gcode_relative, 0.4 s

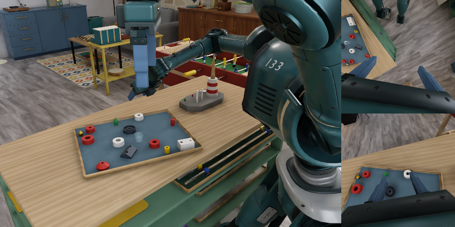R 511 -412 152, 49 -51 -71, -71 -70 2, 60. L 383 163 452, 0 0 -100, 0 100 0, 110. Base. Camera 308 679 622, 6 -89 -45, -100 -6 -1

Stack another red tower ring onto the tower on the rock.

T1 G91 G1 X70.5 Y57.3 Z-27.2 A0.2 B-0.1 C12.4 S59.5
